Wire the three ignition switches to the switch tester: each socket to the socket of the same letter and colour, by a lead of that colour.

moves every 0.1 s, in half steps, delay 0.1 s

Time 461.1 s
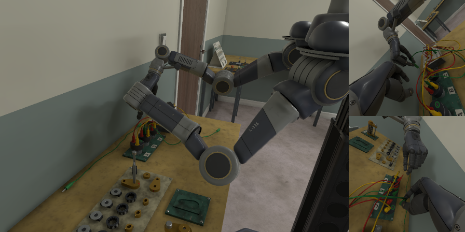C524 R474595487505600497445500417000t515538624i516555625m507545564r490542557l478541552e556565501 L467591458473587542491541409009t515470624i515437625m507456574r490460566l478461559e531582366

R501536502499500498500 L479516500492500534500
R502528501 L479518500492500534500e503502497
R502516499 L485512500494500523500
R504506499
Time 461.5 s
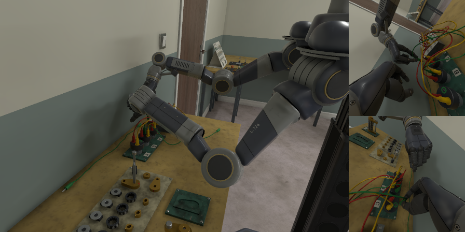C524 R473602487506600496445500417000t515538624i516555625m507545564r490542557l478541552e556565501 L461595458453580537482532407009t515470624i515437625m507456574r490460566l478461559e532583365

hold
L502498499500500500500
hold
hold
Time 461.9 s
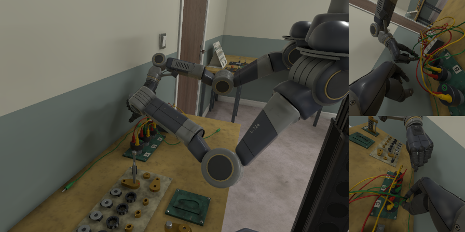C524 R473602487506600496445500417000t515538624i516555625m507545564r490542557l478541552e556566501 L461595458453580536482532407009t515470624i515437625m507456574r490460566l478461559e532583365

R502504499499500498500
R504512499497500497500
R503516497495500497500
R503518497496500499500
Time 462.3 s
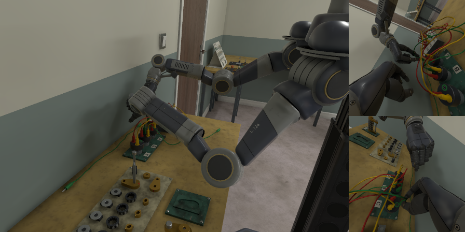C524 R474605487508600494445500417000t515538624i516555625m507545564r490542557l478541552e556565500 L461595458453580537482532407009t515470624i515437625m507456574r490460566l478461559e532583365

R504514499498500499500 L504498501
R504512501
R502508499
R504508499 L502498499
